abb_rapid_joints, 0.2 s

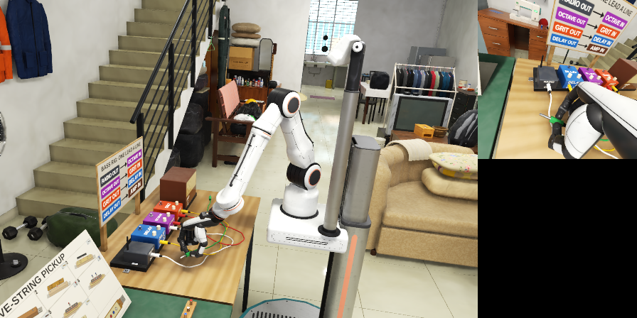R joints -48 22 130 -86 36 146, 468 311 73, 8 26 -96, 85 -53 -8, 0, tips 24 51 153, 26 79 156, 9 63 90, -14 59 80, -31 59 73. Torso joints 570. Base. Camera 131 1516 910, 13 -94 -33, -98 -16 6
MoveAbsJ [-48.2,22.0,130.0,-85.7,35.7,145.8], vmax, fine, tool0;
g_MoveTo 0.0;
Set_thumb [24.2,50.8,153.3];
Set_index [26.0,79.4,155.9];
Set_middle [9.3,62.8,89.9];
Set_ring [-14.3,58.8,80.3];
Set_little [-30.7,59.2,72.7];
Set_torso [569.6];
Set_base [0.0,0.0,0.0];

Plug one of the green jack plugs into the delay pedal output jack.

MoveAbsJ [-45.9,21.0,129.1,-77.3,38.2,142.2], vmax, fine, tool0;
Set_thumb [27.3,68.8,145.4];
Set_index [29.4,63.2,147.0];
Set_middle [9.3,63.5,89.4];
Set_ring [-14.7,59.8,79.6];
Set_little [-30.4,59.1,72.2];
Set_base [-0.1,0.0,0.0];
